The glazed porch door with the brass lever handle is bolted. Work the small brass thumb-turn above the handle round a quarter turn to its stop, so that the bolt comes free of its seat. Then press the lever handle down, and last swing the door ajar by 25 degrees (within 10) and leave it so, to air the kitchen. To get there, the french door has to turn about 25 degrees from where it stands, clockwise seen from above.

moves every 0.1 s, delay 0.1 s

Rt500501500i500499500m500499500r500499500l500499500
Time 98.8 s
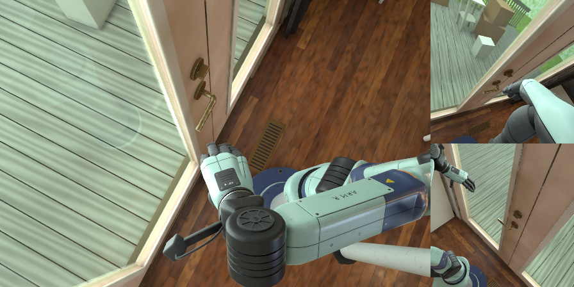C575 R500660273500600500470500595096t515488623i521606624m504606625r487607622l472604602e599637274

R500502509501498500500t500512501i500488501m500488500r500488500l500491505
R500506523502494500500t500512501i500486501l500492504
R500511541503489500500t500514501i500487500m500488500r500489500
R500516555504485501500t500513500i500488500m500488500r500488500l501489503
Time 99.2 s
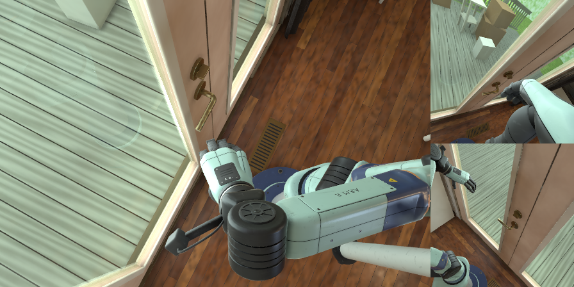C575 R500662281500600502462498593074t515503625i521590625m504593625r488593622l473593608e602637271

R501518564504482503500t500512500i500489500m500488500r500488500l500489502
R503519567504480505500t500505500i500495500m500490500r500490500l500495501
R505518564504479509500t500504500i500497500m500495500
R507517559503479512500t500505500i500497500m500499500l500499499
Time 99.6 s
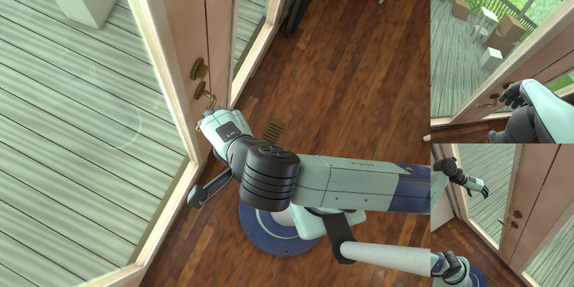C575 R500668303494600506443492582055t515512624i521581625m504581625r488581622l473586610e613641265

R509515551503480515500t501519498i500490499m500497499
R511514544502481517500t500505500i500497500
R512513535503484519500t500496500i500503500m500499500
R512513529503486521500m500501501e539517505
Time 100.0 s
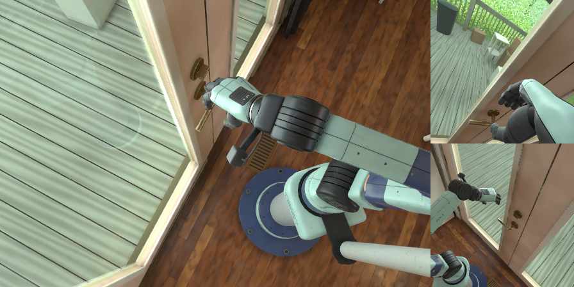C575 R502672316477597505431480569044t515519624i521577625m504579625r488581622l473583609e624645262

R512514523504488522500i500503500
R512515520504490523500
R511516518506492523500t500499500
R511517517508494523500
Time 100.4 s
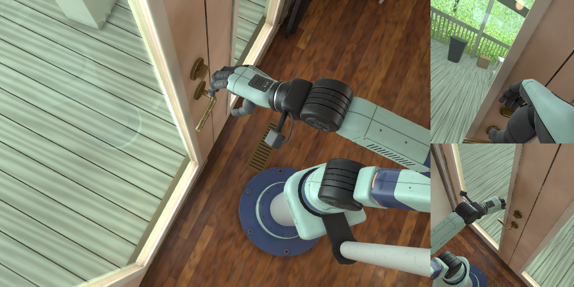C575 R505677323453588505430459559051t515514624i521580625m504580626r488581622l473583609e637651266

R510520517511496522500
R509523518513498521500
R506526521516499519500
R504528524518500517500
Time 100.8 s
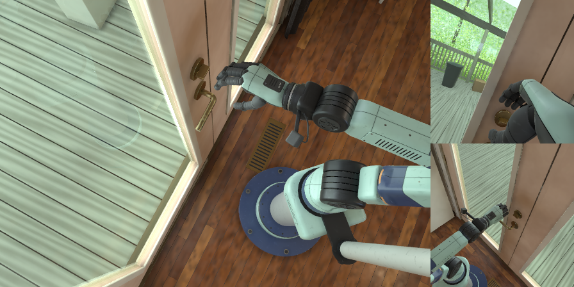C575 R507683329433573513441436549052t515514624i521580625m504580626r488581622l473583609e646657272

R502530527520501514500
R501532530522503511500
R499531530521503508500
R498528529519503506500
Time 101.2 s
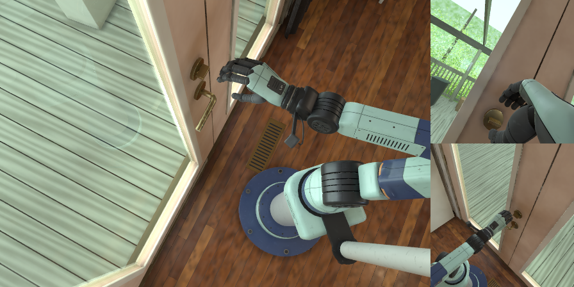C575 R507693339424557530452419532052t515514624i521580625m504580626r488581622l473583609e645655283

R498520521514502504500
R499511512
hold
hold
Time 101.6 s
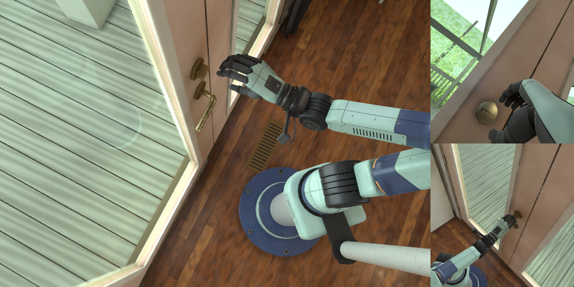C575 R507698345422550538455414523052t515514624i521580625m504580626r488581622l473583609e638650288

hold
R497503501502502503500t500507500i500493500m500492500r500493500l500492500
R493506502505504506500t500512500i500488500m500487500r500488500l500487500
R487511504508507510500t500512500i500488500m500487500r500488500l500488500
R484513506509510513500t500510500i500489500m500494499r500488500l500490500
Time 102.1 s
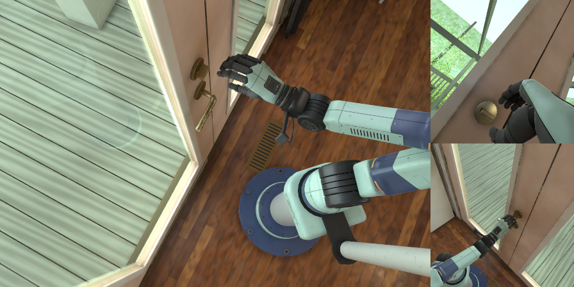C575 R505699346421544543461410521031t515524624i521570625m504569626r488570622l473571609e628645289

R484513507509510513500t500505500i500495500m500494499r500494500l500495500e381464489
R486509505509509512500t500503500i500496500m500496500r500496500l500496500
R488505504508508511500t500500499i500499500m500500501
R487504504509507511500t501511497i500493498m500498499l500499500e371505454
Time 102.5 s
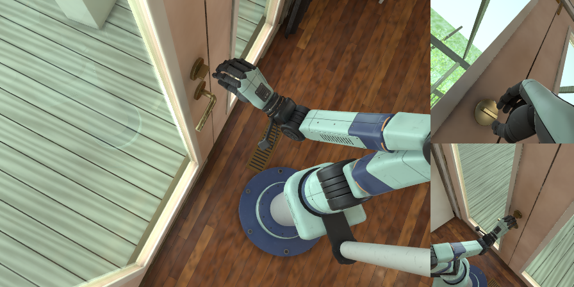C575 R501702348421530553474405516020t515529624i521564625m504563625r488564622l473566609e590635283

R485505505510508513500t500502500i500499500m500499500e370520459
R484507506510509513500t501509498i500496499m500496499e383530471
R484507506509509513500t501517494i499491497m500494498
R486506506507507510500t499497501i500502500m500501500
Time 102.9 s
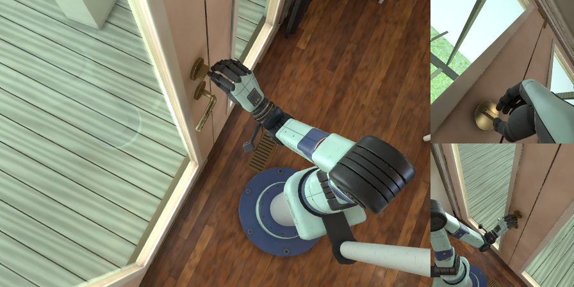C575 R496703350424511564490401506004t516540621i521557624m504560624r488563622l472565609e551643272

R488504505505505507500i500505502
R489503505t499487504i501508503
R489502506501502502500t500485505m500501501
R489500506t500481506i500501500
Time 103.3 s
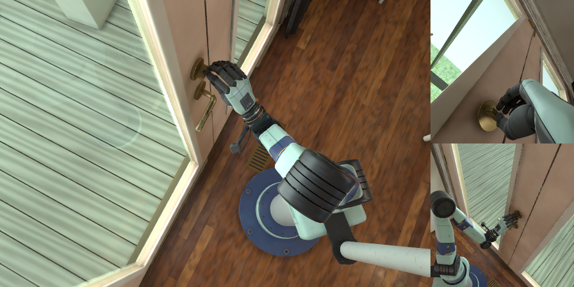C575 R494703351426504568496400502004t514544620i521563626m504563625r488563622l472565609e541647271

Rt501478506
R490500507t502476507i500499500
Rt502474507i500499500
Rt503472507
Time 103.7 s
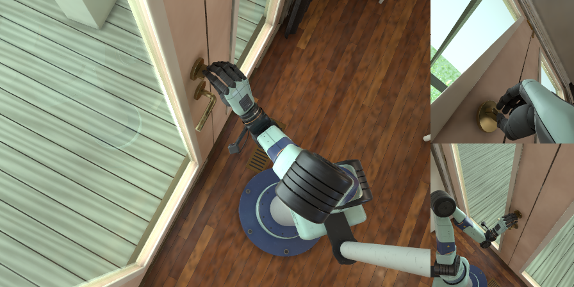C575 R494703350427503568497400501005t514542621i521563626m504563626r488563622l472565609e542647271

Rt504469506
Rt504462505i500505500m500505500r500504500l500505500
R494501506t504459504
R504499500t501489500
R512499495t498513499m500501500
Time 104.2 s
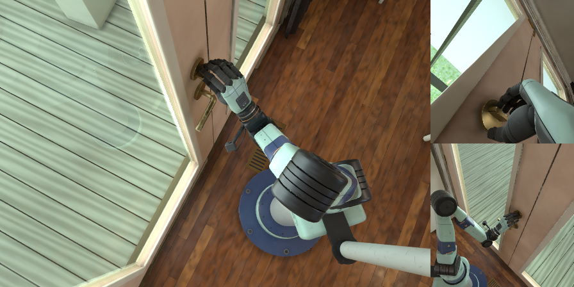C575 R492703352427503568497400502046t518506626i521567626m504567626r488567622l472569609e541648271

R512499494t498519499
Rt498514499
Rt499507499
R498500501
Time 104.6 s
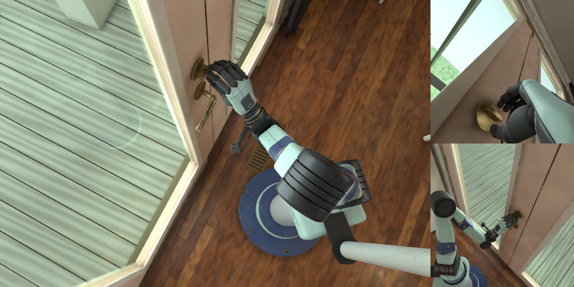C575 R496703350427503568497400502028t515524625i521568626m504568626r487567622l472570609e543647271

R495500502
R492501504
R492500504
R492500504
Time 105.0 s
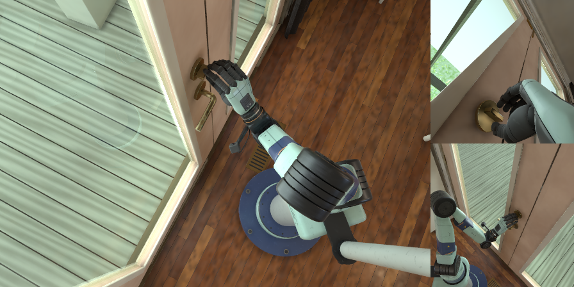C575 R494703351427503568497400502026t515526625i521568626m504568626r487567622l472570609e541647271

R494500503
R495500502
hold
R498500501
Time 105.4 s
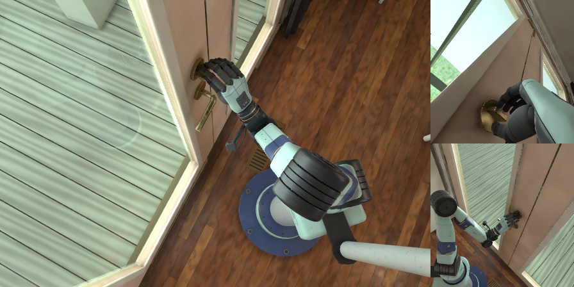C575 R492703352427503568497400502026t515526625i521568626m504568626r487567622l472570609e541648271

hold
hold
hold
Rt500506500i500494500m500494500r500494500l500495500
hold
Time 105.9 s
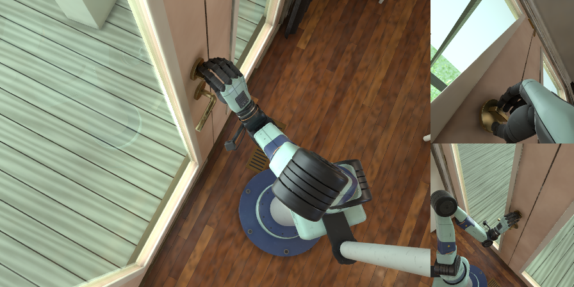C575 R492703352427503568497400502026t515526625i521567626m504567626r487567622l472570609e540648272

Rt500506500i500494500m500494500r500494500l500495500
Rt500505500i500493500m500494500r500494500l500495500
Rt500505500i500494500m500494500r500494500l500495500
Rt500505500i500493500m500494500r500494499l500495500
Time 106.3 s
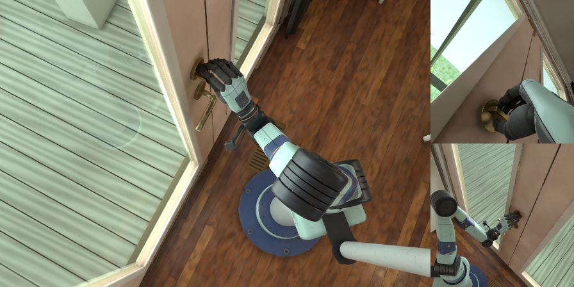C575 R492703352427503568497400502010t515534625i521559626m504559626r487559622l472563609e540648271

Rt500506500i500498499m500499499r500494499l500495500
Rt501509497i499493497m500496498r500494500l500492500
Rt503525488i499484493m501491495
Rt505538478i498476489m501486494
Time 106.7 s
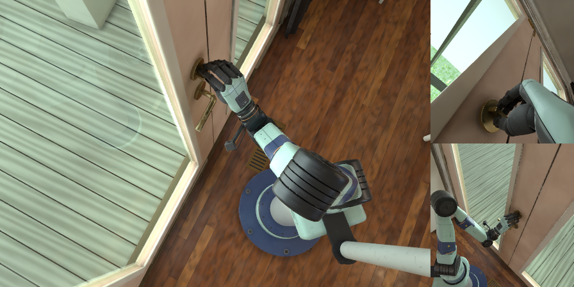C575 R492703352427503568497400502006t515537625i521558626m504558626r487551622l472555609e540648271

Rt506541475i498473487m501485493
R500500499501500499500
R500500499503499497500
R500500499507499493500
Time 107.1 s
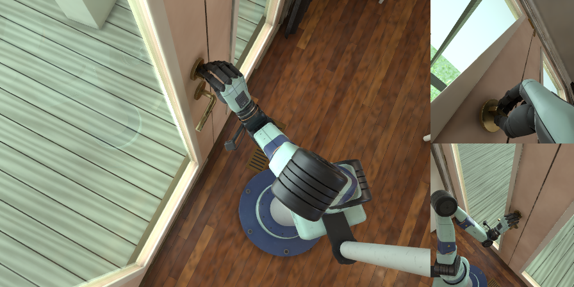C575 R492703352427503568496400501004t515539624i521557626m504557626r487550622l472552609e540648271

R500500500512499489500e492505495
R500500500518499483500e489508492
R500500499524499478500e486510489
R500500499528499473500e484512487
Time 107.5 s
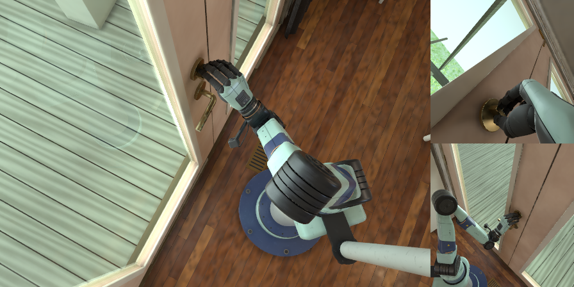C575 R492703353427503568477405479003t518539624i521558626m504555625r487550622l472552609e537651270

R499500499531499470500i498471486m500488494e482515483
R499501499533498469500e478519480
R499501499534498468500e475524477
R499502499534498468500t502540476i498471485m502491495e472529475
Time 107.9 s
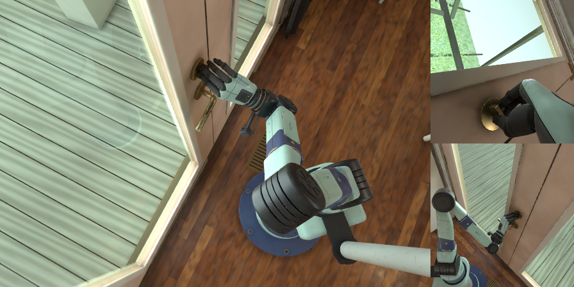C575 R492702353427503568452427451003t518538624i521558626m503554625r487550622l472552609e530656264

R499502499533499468500e472531474
R499502499532499469500e485521477
R500503499531499469500e498509480
R500503500529499471500t501541475i498472486e499508481
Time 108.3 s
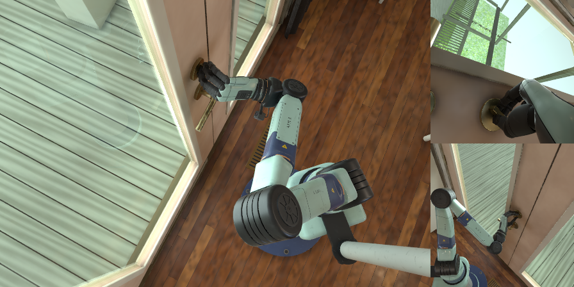C575 R492702352426502567435470430004t518538624i521558626m505555625r487550622l472552609e524663257

R501503500526500474500e499509480
R500503500523500478500e499510480
R501502501519501481500e498510482
R500502501515501485500
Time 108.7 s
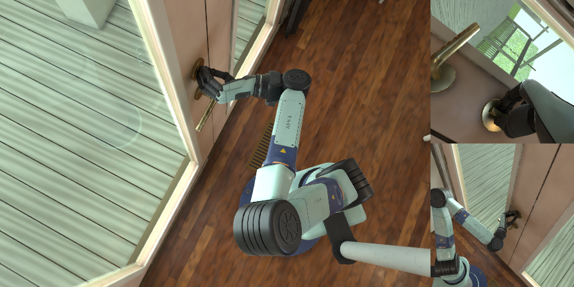C575 R492702352426502567433509426004t515538624i521557626m505557625r487550622l472552609e524666251

R500502501511501488500
R500502501507501492500
hold
hold
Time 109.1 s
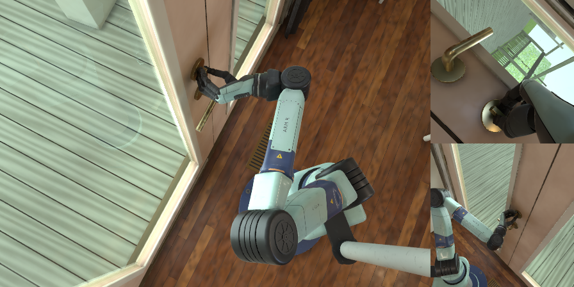C575 R492702352426503567435523427004t517537624i520558626m505555625r487550622l472552609e522669249

hold
R501502501t499523491i500485495m500495498
R502502501t499500500i500499500m500499500
Rt500498500i500502500m500502500r500502500l500502500
R503502500t500496499i499504499m500505500r500505500l500505500
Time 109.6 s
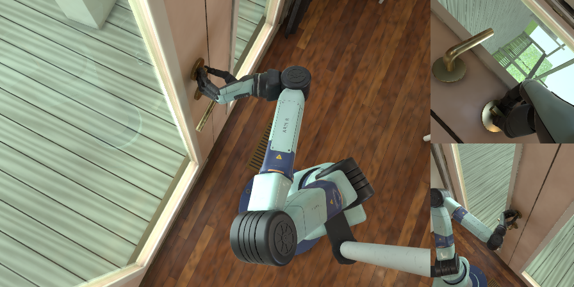C575 R492703352426503567435523428008t517535625i520560627m505556625r487550622l472553609e522669248

R507501498499502501500t500491499i500509499m500511500r500518501l500515500
R509501495498502503500t499482500i500518498m500520500r500521500l500521500
R508503492495505508500t499486500i501514499m499514500r500515499l500515501
R504507489493508513500t499492500i501507500r500510499l501511500
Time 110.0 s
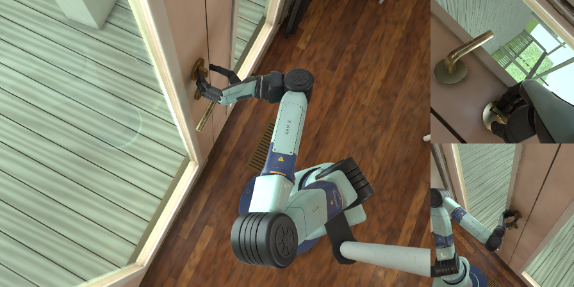C575 R494703350428502570431518429041t516519624i521577625m504575625r487571622l472574610e523669247

R500510487491511517500t499498500i501500500
R498512486490511519500
R497512486490511520500i500499500
R497513485490511520500
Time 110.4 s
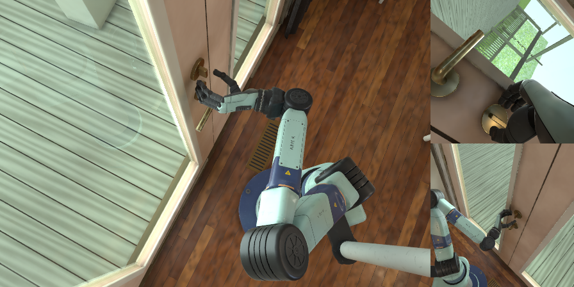C575 R494706347437496577423497437042t515518624i521576625m504575625r487575621l473577609e528668240

R496513485490510520500
R496513484490510520500e513501483
R497513484490509521500
R497514484490509521500
